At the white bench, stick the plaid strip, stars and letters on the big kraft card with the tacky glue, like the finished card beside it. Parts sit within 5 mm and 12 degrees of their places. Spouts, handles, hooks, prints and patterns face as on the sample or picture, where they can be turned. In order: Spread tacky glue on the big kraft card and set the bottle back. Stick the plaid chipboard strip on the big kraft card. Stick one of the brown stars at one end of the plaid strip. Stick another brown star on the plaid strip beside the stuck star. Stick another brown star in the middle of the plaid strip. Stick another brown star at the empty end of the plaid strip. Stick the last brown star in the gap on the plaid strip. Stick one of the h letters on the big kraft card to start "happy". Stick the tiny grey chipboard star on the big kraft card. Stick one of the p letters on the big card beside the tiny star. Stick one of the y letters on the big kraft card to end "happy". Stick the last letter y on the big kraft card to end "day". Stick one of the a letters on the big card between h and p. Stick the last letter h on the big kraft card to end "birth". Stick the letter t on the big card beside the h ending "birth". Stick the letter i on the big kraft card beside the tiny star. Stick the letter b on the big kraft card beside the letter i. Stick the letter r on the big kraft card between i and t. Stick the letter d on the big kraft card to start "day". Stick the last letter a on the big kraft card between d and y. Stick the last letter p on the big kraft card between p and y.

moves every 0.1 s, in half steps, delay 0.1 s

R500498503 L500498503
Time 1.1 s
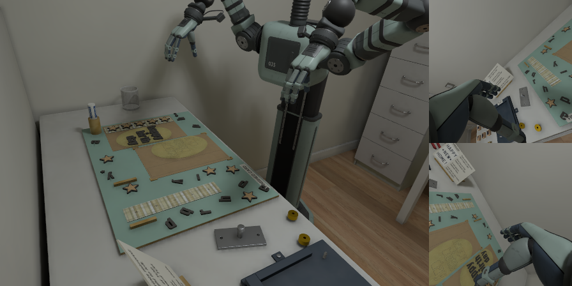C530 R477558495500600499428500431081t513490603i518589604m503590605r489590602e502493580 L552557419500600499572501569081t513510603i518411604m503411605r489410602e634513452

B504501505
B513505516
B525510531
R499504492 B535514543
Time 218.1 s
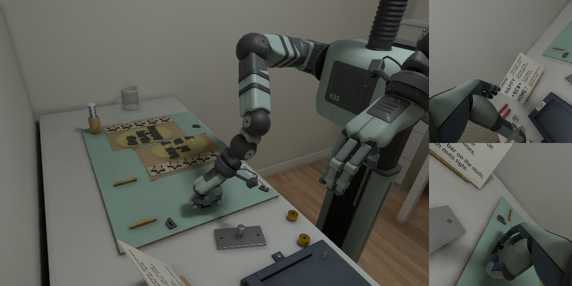C530 R499637402499600500404499473015t514520591i514557592m505537553r491536547e529542457 L552557339499600500588501548081t513510603i518411604m503411605r489410602e640513349

R492498534498496499500
R486498555500496500500
R481498571500496500500
R479498584500494500500
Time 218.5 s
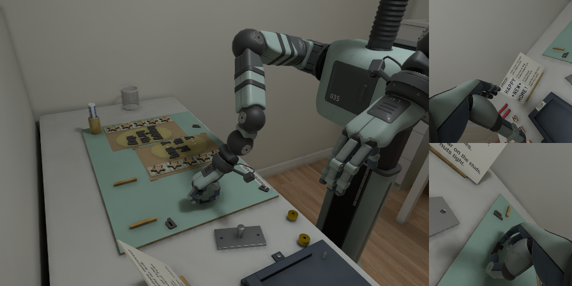C530 R498637409500600499404500471015t514520591i514557592m505537553r491536547e525540463 L552557339499600500588501548081t513510603i518411604m503411605r489410602e640513349

R476498595500492500500e465482582
R475498599500492500500
R472498602500492500500
R472498602500492500500
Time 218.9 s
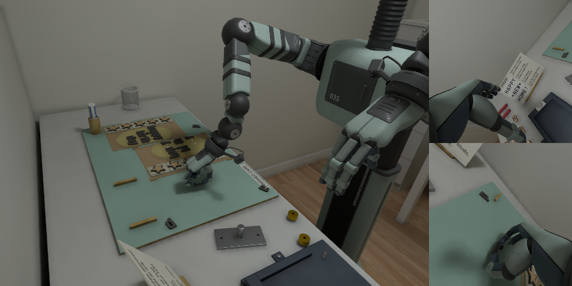C530 R492636428499600499406499466015t514520591i514557592m505537553r491536547e518535480 L552557339499600500588501548081t513510603i518411604m503411605r489410602e640513349

R474498601498492499500
R475498599498492499500
R474498601500492500500e501498604
R474498601500492500500e508502604
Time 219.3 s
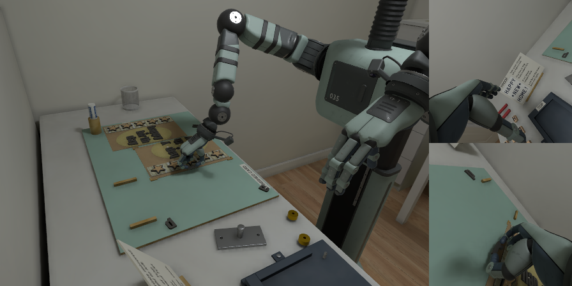C530 R486636450500600499408499461015t514520591i514557592m505537553r491536547e516532502 L552557339499600500588501548081t513510603i518411604m503411605r489410602e640513349

R474498601501492498500e515504602
R475498599500492500500e521506594
R475498596500492500500e526508585
R479498584500492500500
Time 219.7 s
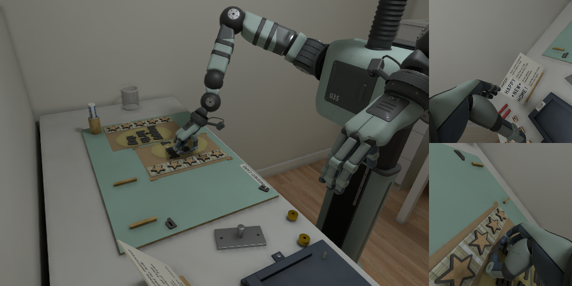C530 R480636472500600499410499455015t514520591i514557592m505537553r491536547e519532525 L552557339499600500588501548081t513510603i518411604m503411605r489410602e640513349

R483498572502494501500
R486504552502496501500
R493510532
R498514516
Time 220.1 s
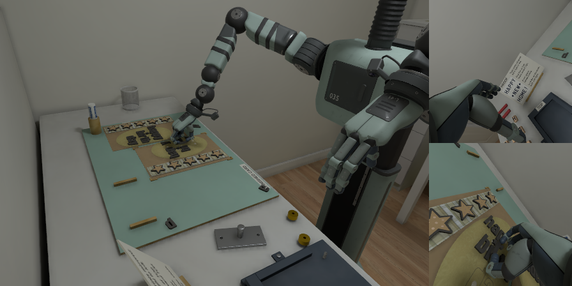C530 R476637488500600499413499451015t514520591i514557592m505537553r491536547e524534537 L552557339499600500588501548081t513510603i518411604m503411605r489410602e640513349

R501518506
R502516501
R502510501500498500500
R503504500
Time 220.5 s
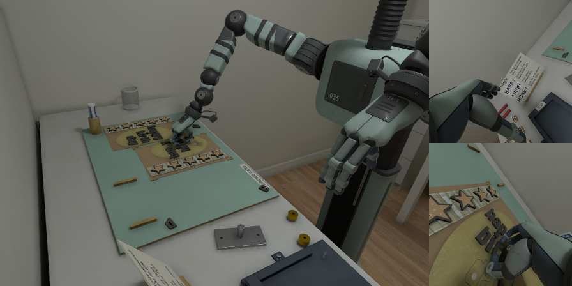C530 R475640490500600499413499451015t514520591i514557592m505537553r491536547e523536538 L552557339500600500588501548081t513510603i518411604m503411605r489410602e640513349

hold
hold
hold
Rt500503499i501496499
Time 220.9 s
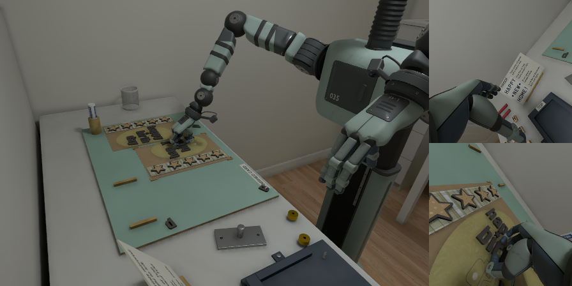C530 R475641490500600499413499450015t514520591i514557592m505537553r491536547e523537538 L552557339499600500588501548081t513510603i518411604m503411605r489410602e640513349

Rt500501500i500499500
Rt500499500i500501500
hold
Rt500498500i500502500
